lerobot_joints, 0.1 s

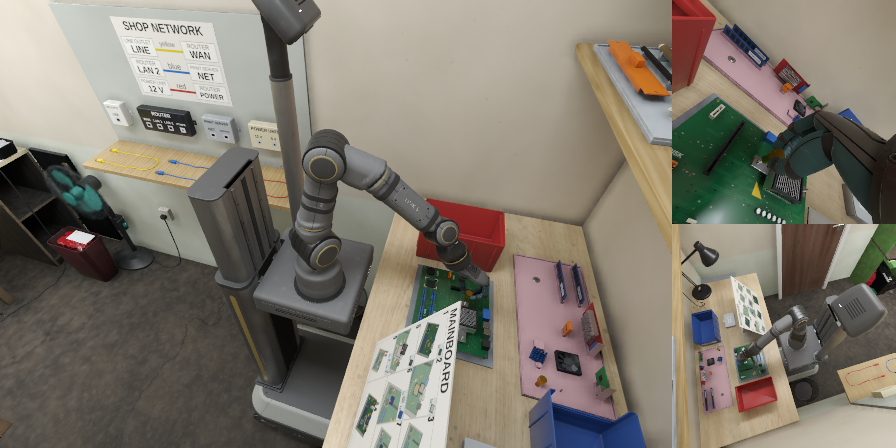R joints -54 1 -44 130 -40 18 55, 457 44 89, 0 -1 -100, 98 -18 0, 10, tips 13 27 105, 20 50 105, 5 50 105. Torso joints 533. Base. Camera 313 -545 839, -25 68 -69, 95 32 -3
{"j1.pos": -54.0, "j2.pos": 1.4, "j3.pos": -44.4, "j4.pos": 130.1, "j5.pos": -40.1, "j6.pos": 17.6, "j7.pos": 55.4, "grip.pos": 13, "thumb_x.pos": 13.1, "thumb_y.pos": 26.8, "thumb_z.pos": 104.5, "index_x.pos": 20.0, "index_y.pos": 49.6, "index_z.pos": 104.8, "middle_x.pos": 5.4, "middle_y.pos": 49.8, "middle_z.pos": 105.0, "t1.pos": 533.3, "forward.pos": 0.0, "left.pos": 0.0, "turn_left.pos": 0.0}

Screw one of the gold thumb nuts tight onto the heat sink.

{"j1.pos": -53.7, "j2.pos": 2.4, "j3.pos": -44.5, "j4.pos": 130.2, "j5.pos": -39.8, "j6.pos": 16.5, "j7.pos": 55.3, "grip.pos": 0, "thumb_x.pos": 13.2, "thumb_y.pos": 34.2, "thumb_z.pos": 102.5, "index_x.pos": 19.3, "index_y.pos": 46.4, "index_z.pos": 103.7, "middle_x.pos": 5.2, "middle_y.pos": 45.7, "middle_z.pos": 103.3, "t1.pos": 533.3, "forward.pos": 0.0, "left.pos": 0.0, "turn_left.pos": 0.0}
